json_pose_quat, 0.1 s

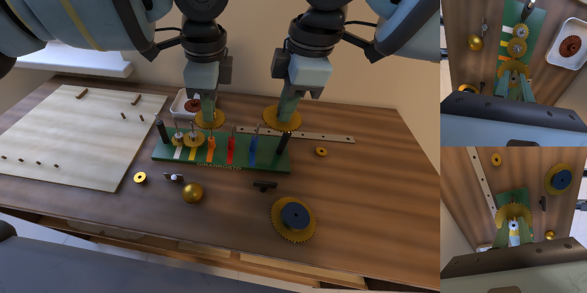R 512 -70 954, 0 1 -100, -100 -5 0, 20. L 504 83 938, 0 -1 -100, 100 5 0, 20. Base. Head 9 52. Camera 220 12 1194, 60 10 -79, 16 -99 0
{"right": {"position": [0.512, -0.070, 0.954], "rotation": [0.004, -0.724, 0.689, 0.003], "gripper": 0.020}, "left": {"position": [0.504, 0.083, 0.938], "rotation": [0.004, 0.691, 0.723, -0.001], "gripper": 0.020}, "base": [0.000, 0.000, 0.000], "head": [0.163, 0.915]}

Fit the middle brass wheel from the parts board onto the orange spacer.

{"right": {"rotation": [0.003, -0.725, 0.689, 0.004], "gripper": 0.008}, "left": {"position": [0.503, 0.083, 0.934], "gripper": 0.009}, "head": [0.161, 0.915]}
